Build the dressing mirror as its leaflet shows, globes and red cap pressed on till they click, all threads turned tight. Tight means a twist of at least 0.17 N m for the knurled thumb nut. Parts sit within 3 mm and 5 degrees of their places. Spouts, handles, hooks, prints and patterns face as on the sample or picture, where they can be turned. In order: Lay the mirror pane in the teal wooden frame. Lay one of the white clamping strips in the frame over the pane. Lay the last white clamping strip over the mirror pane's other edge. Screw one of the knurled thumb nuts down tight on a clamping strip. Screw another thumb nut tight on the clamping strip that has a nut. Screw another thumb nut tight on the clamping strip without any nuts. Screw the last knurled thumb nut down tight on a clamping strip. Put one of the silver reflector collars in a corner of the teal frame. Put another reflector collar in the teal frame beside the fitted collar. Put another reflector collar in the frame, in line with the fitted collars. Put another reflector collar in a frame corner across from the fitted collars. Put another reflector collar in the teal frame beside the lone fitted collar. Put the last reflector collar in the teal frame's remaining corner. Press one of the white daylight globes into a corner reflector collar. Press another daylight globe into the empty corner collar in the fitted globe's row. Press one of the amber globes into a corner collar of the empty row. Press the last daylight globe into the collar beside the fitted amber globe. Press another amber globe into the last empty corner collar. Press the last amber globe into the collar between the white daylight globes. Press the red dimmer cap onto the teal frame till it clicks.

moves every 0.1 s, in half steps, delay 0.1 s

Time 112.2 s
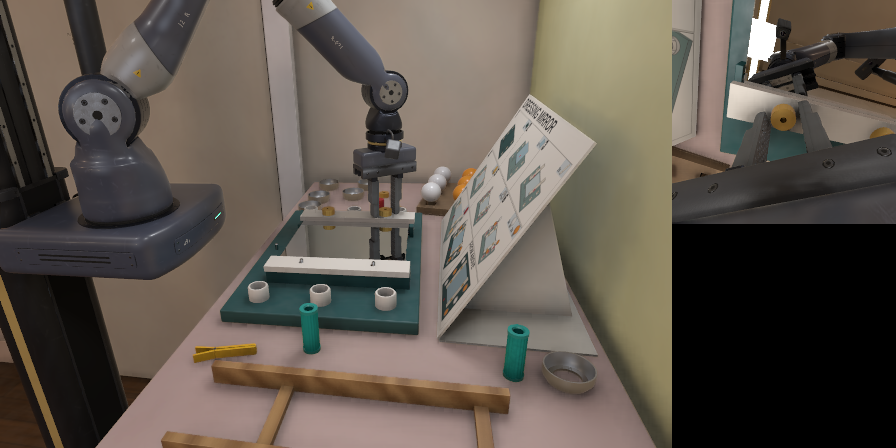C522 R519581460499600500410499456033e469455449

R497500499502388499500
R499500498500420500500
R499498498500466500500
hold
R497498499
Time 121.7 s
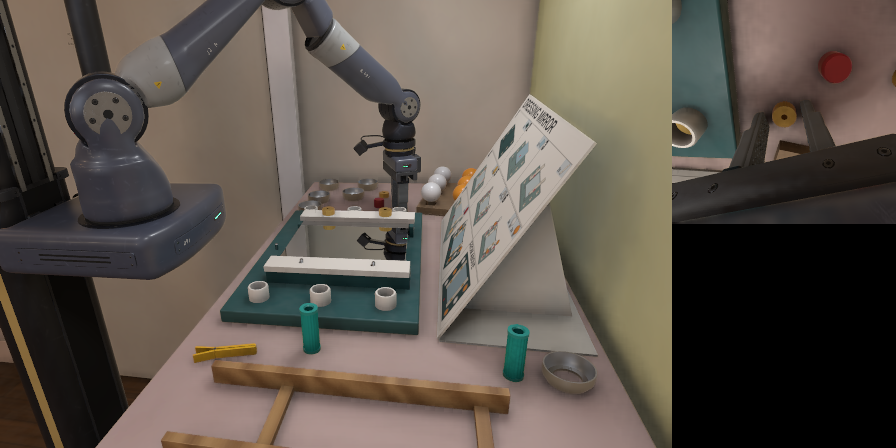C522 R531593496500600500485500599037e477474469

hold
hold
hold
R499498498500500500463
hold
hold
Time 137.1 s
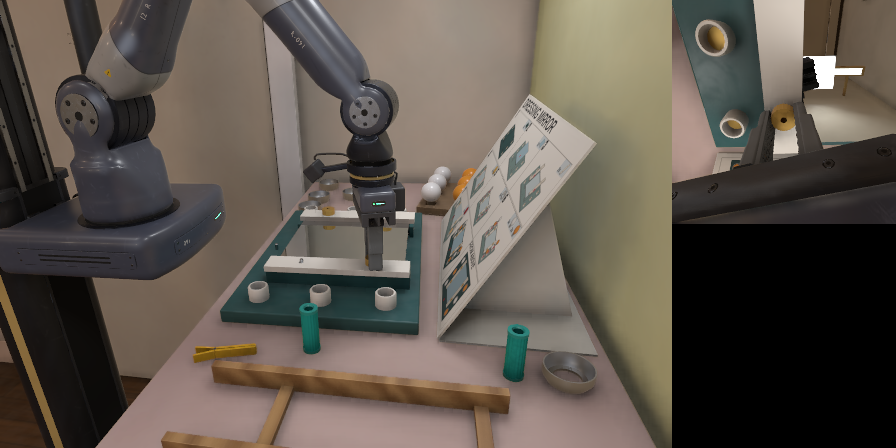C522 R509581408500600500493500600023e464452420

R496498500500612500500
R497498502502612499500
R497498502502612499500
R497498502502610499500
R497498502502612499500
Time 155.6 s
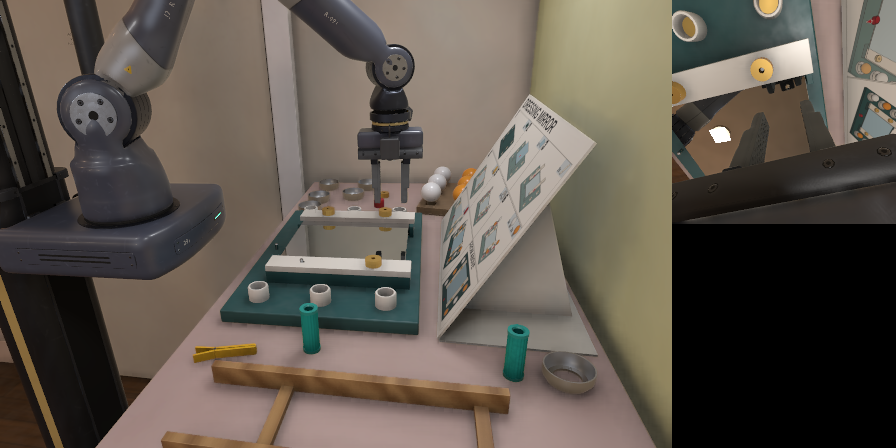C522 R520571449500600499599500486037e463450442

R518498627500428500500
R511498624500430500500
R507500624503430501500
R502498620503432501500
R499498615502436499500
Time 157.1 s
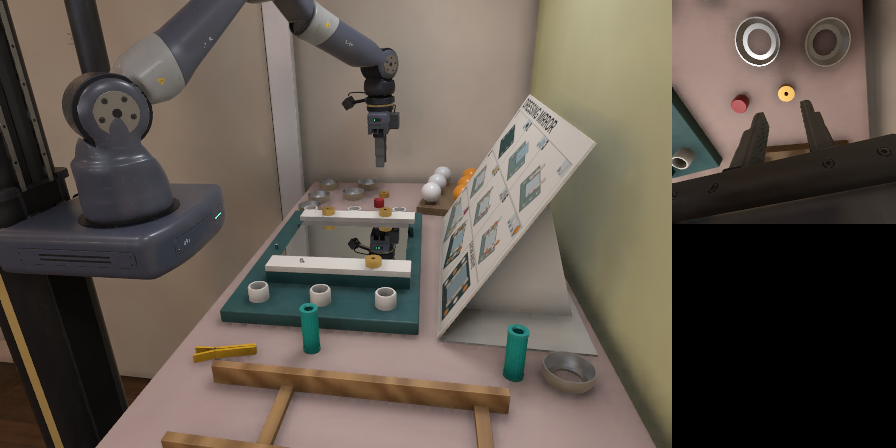C522 R523574527500600499520501598037e467470482

R500506500502500499500
hold
hold
R497498499
R499502498
R502518496
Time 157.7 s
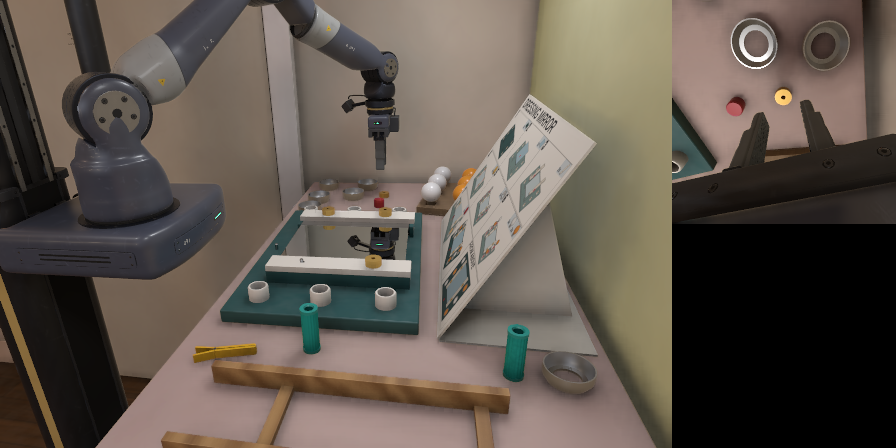C522 R523575527500600500519500598037e467471483

R507536491
R507552491
R504560495
R501556497
R499544498
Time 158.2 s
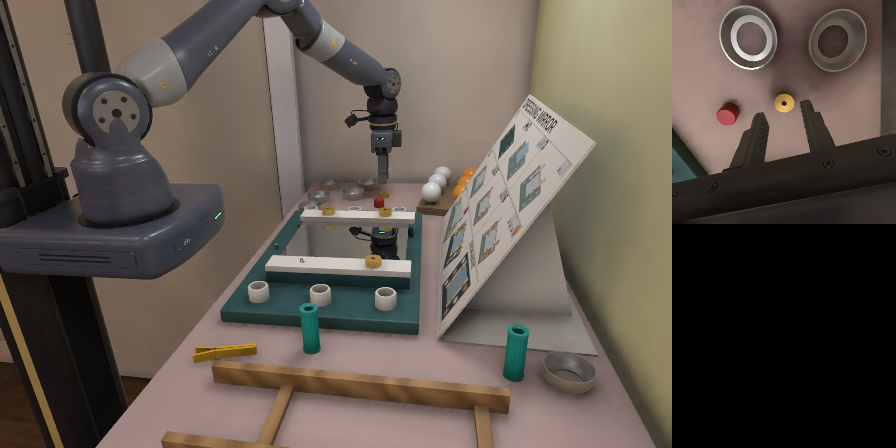C522 R525586526499600500519500598037e471477484

R499530498
R497522499
hold
hold
R499498498
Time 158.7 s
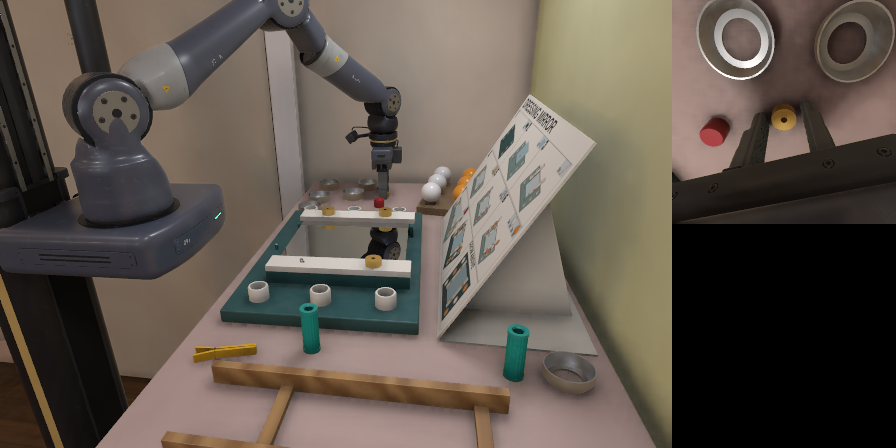C522 R525594526500600500519500598037e473482486

hold
hold
hold
R499498498500500500463
hold
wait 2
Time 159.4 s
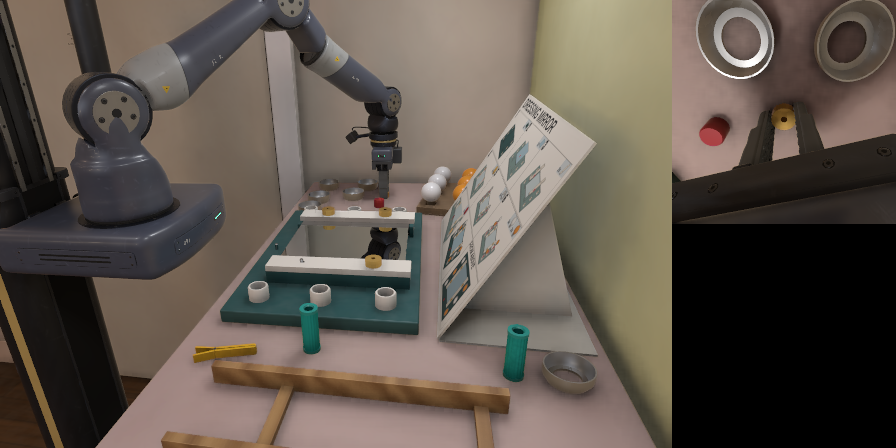C522 R525594526500600500519500598024e473482486

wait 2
R497486499
R497464499
R497438499
R498416497
R492398498500498500500
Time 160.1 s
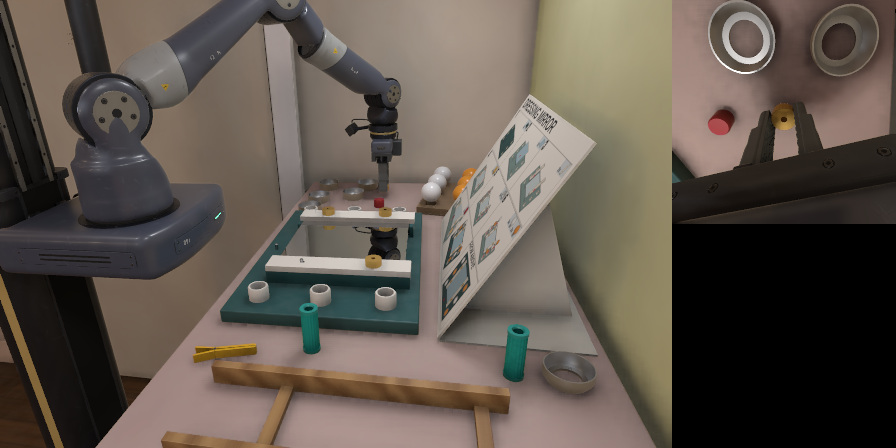C522 R525587526500600500519500598023e471478484

R481384500500496500500
R461406481500480500500
R438450446500454500500
R430484414498432501500
R441496393498422501500
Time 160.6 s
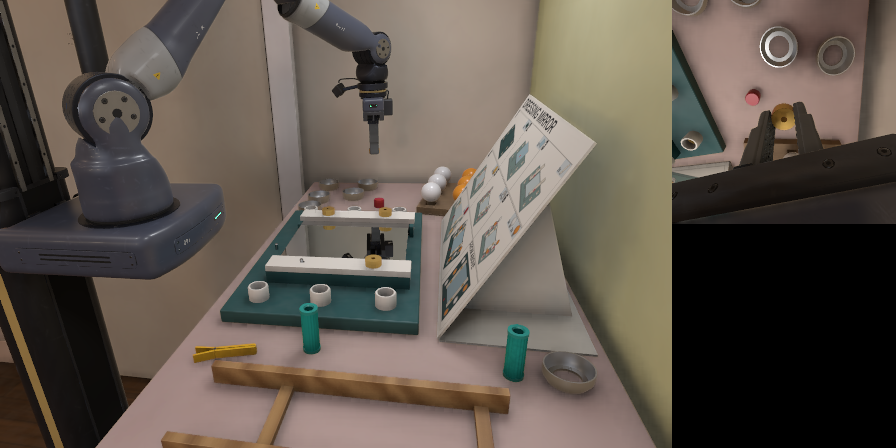C522 R517564521500600501502499600023e461460477

R450500381498416501500
R455500378498416501500
R458500376497416499500
R461498376499416498500
R461498376498416501500
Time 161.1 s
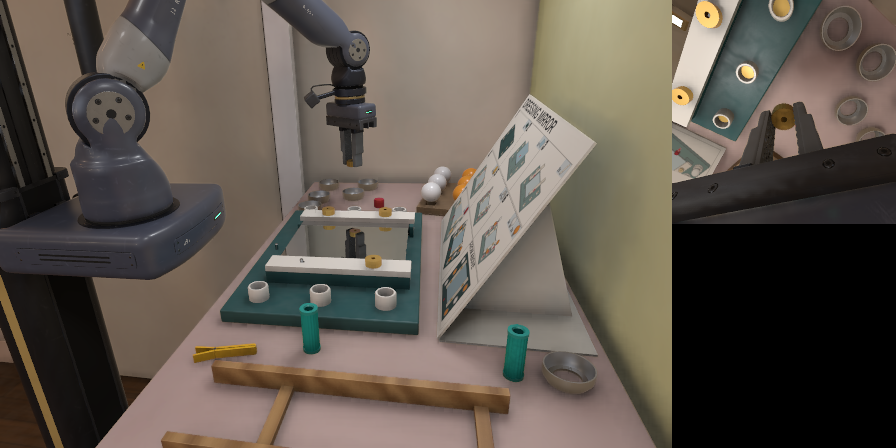C522 R504564490500600500432500574023e452446460

R463500375498414501500
R464500377497416499500
R462498374497414499500
R463498375498416501500
R466500381498420501500
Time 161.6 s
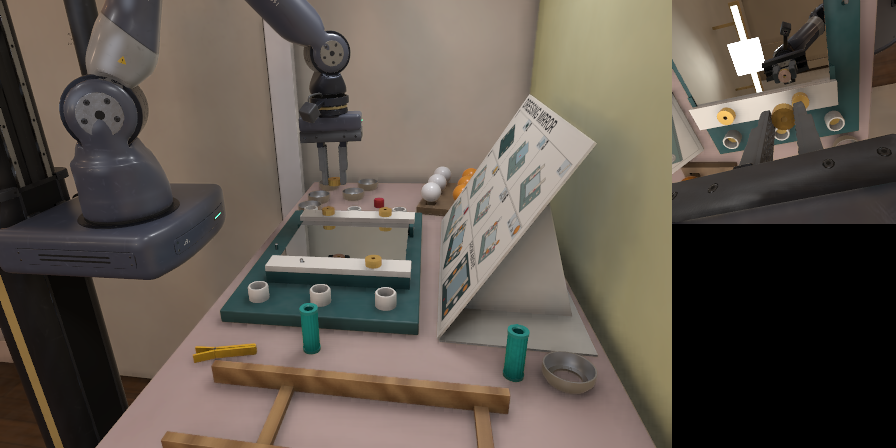C522 R494564457500600501400500504023e444438445

R468500388497424499500
R469500397497430499500
R472504407498438501500
R477506418498446501500
R480510428498450501500
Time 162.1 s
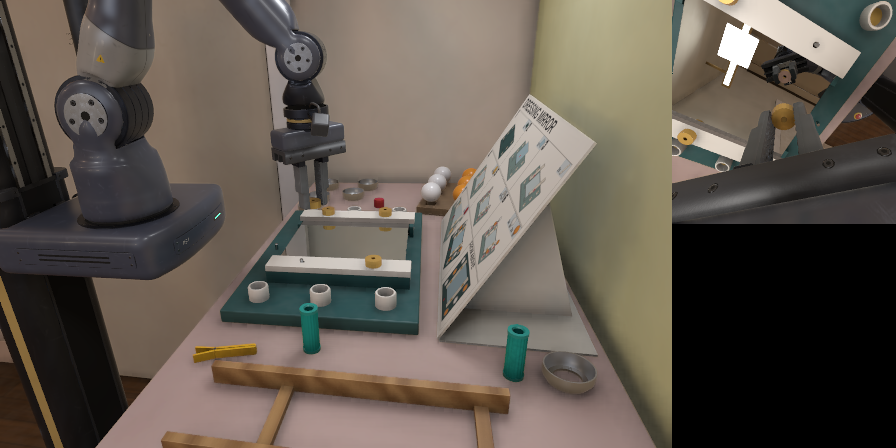C522 R486564431500600501416501445023e438436433

R484512438498458501500
R487518452498468501500
R490522468499478498500
R494522482499488498500
R498518492
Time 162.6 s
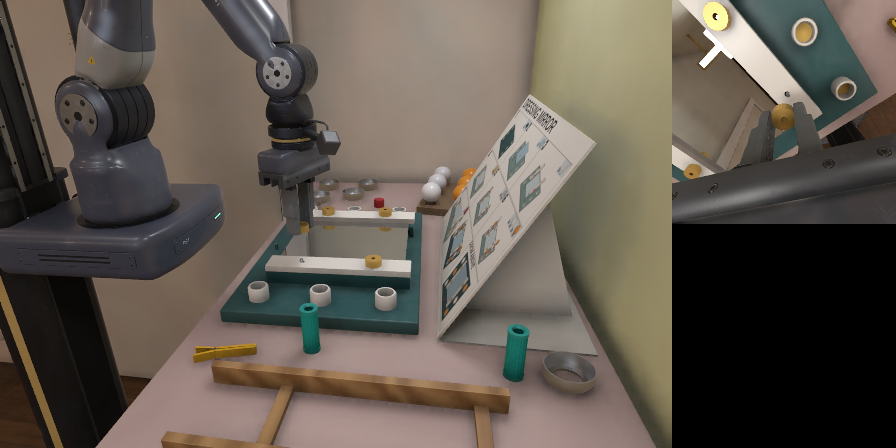C522 R482569414500600500444500417023e441437426

R499512498
R500506500500500500500
hold
hold
hold
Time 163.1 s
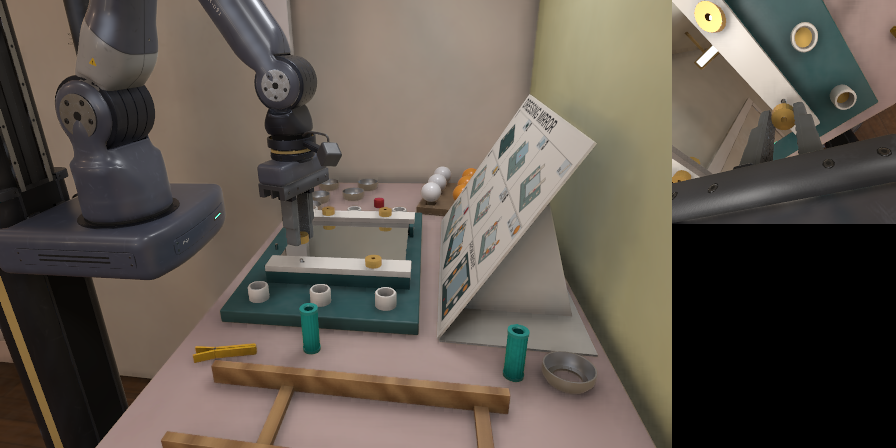C522 R481572413500600500446500416023e443438425

R497516499
R495532499
R496534500
R497526499
R500518500
R500512500
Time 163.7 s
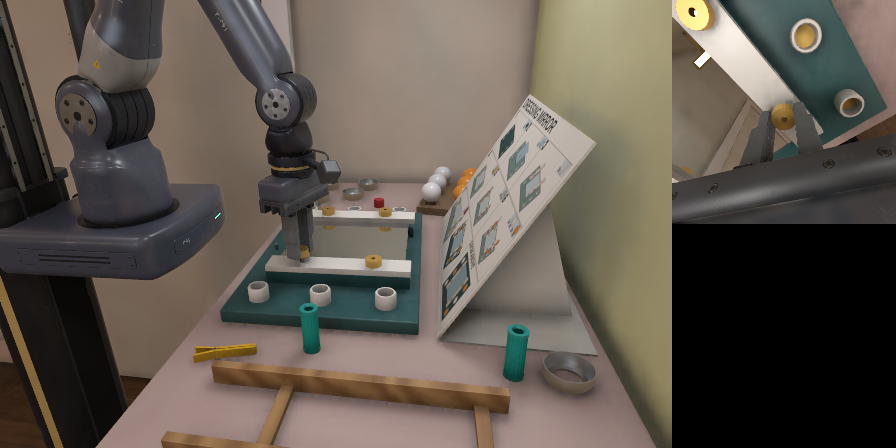C522 R481578413500600500446500416023e449442423

R500506500
hold
hold
R499500498500520500500
R499500498500558500500
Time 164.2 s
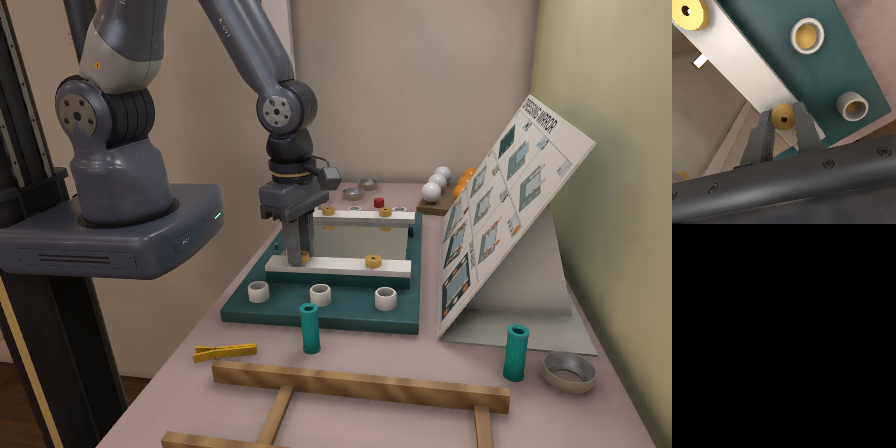C522 R481580413500600500446500416023e451443422

R497502499500584500500
R497502499502590499500
R497502499502592499500
R497502499500594500500
R497500499500594500500
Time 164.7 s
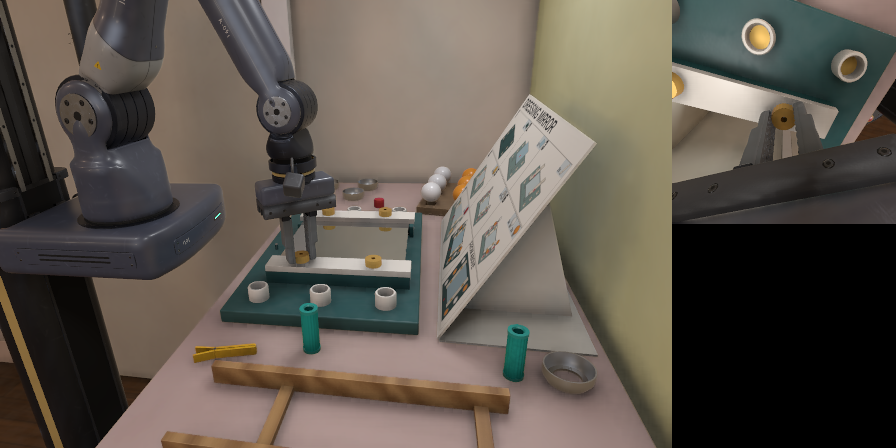C522 R481580413500600500407500463023e451443422

R497500499502594499500
R497502499500592500500
R497502499500594500500
R497502499500594500500
R497502499500592500500
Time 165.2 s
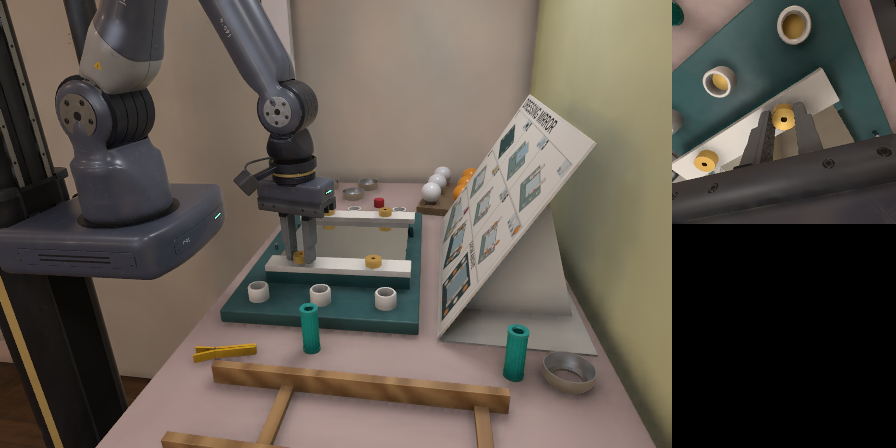C522 R481580413500600500416500555023e451443422

R497500499500592500500
R497502499500592500500
R496502500500594500500
R496500500500592500500
R496500500500594500500
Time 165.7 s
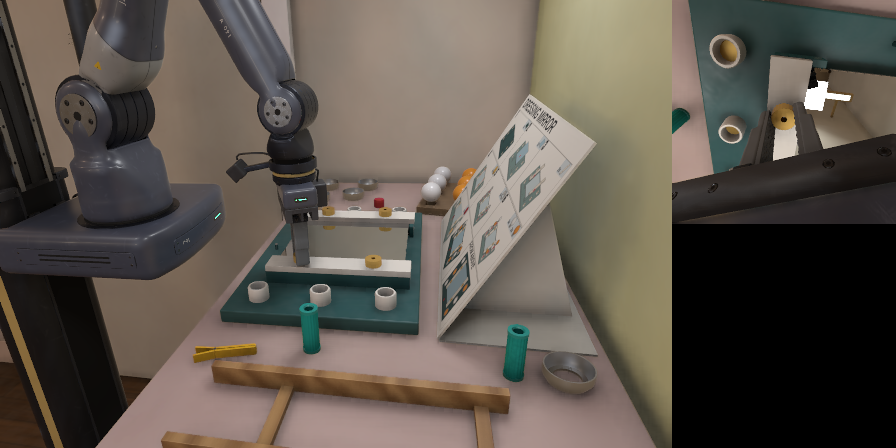C522 R481580413499600500488500599023e451443422

R496502500500594500500
R496502500500592500500
R497502499500592500500
R497502499500592500500
R497500499500592500500
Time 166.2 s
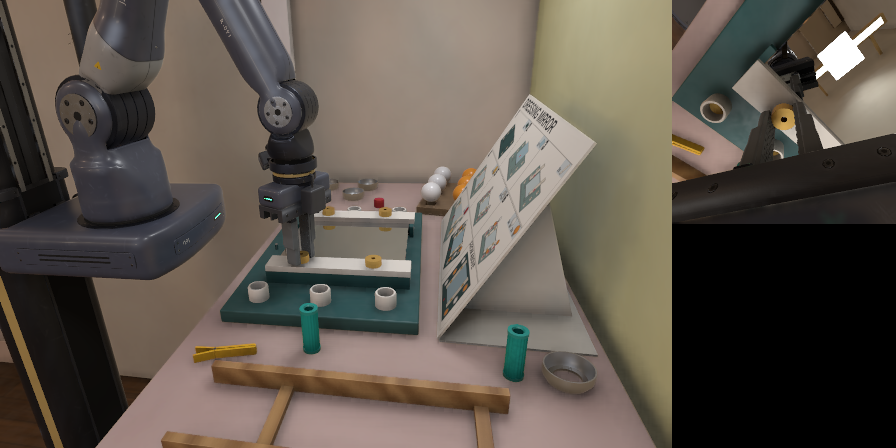C522 R481580413499600500568500573023e451443422

R498502501500594500500
R498502501499594498500
R498502501499592498500
R498502501502592499500
R498500501502594499500
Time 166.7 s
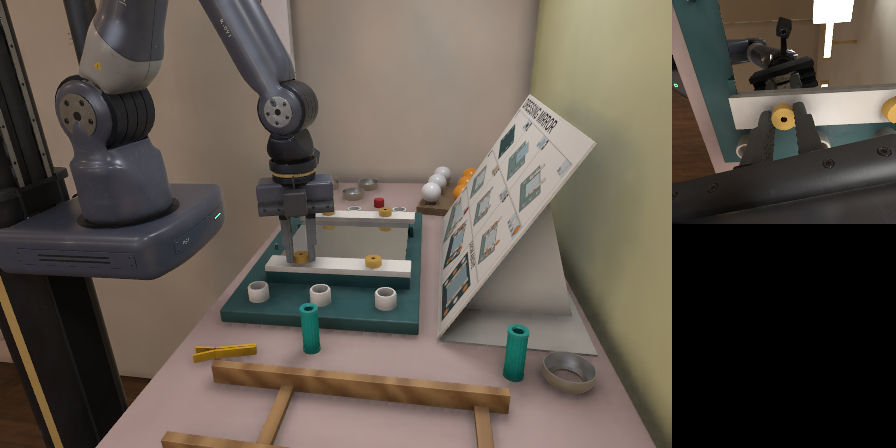C522 R481580413499600500600501504023e451443422

R498502501500592500500
R498502501500592500500
R498500501500594500500
R498502501500592500500
R498502501500594500500
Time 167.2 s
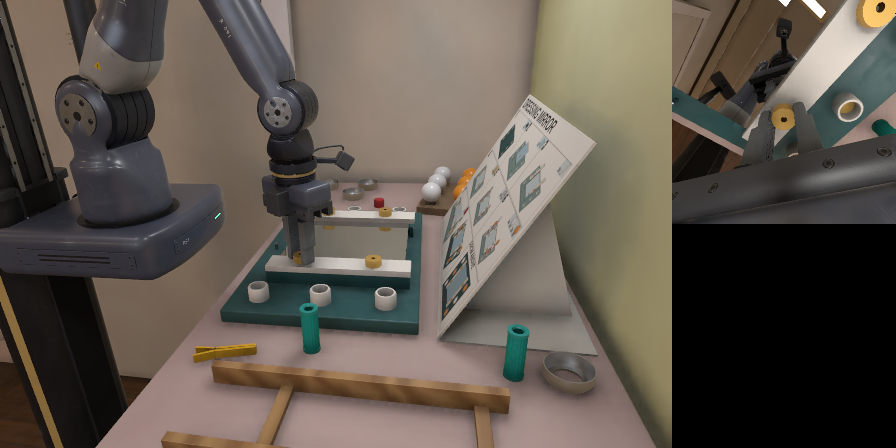C522 R481580413499600500561501421023e451443422

R499502498500594500500
R499502498500588500500
R499500498500558500500
R499500498500522500500
hold
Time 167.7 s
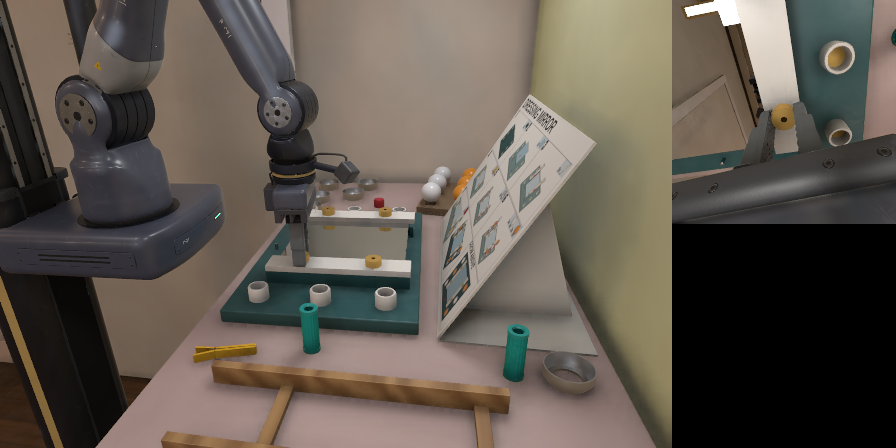C522 R481580413499600501490500401023e451443422

hold
R499502498500500500510
hold
R500500500
hold
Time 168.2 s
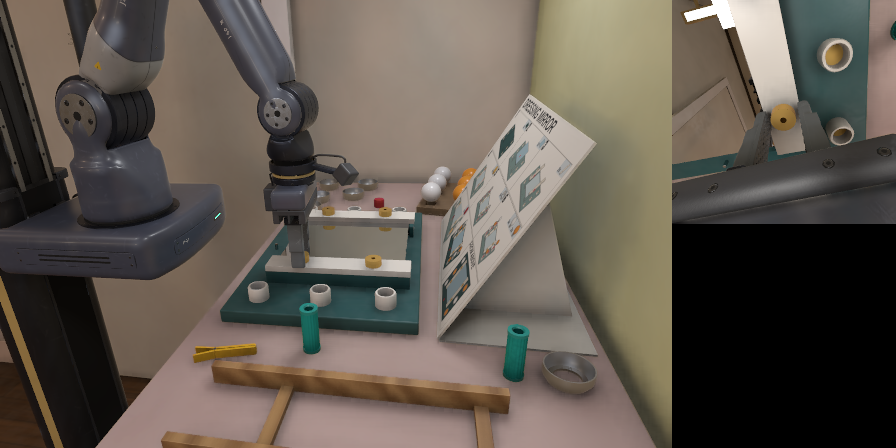C522 R481581413499600501488500401033e452443422

R498498501499478498500
R497500499499430498500
R497500499500394500500
R500500500500382500500
R500498500500380500500
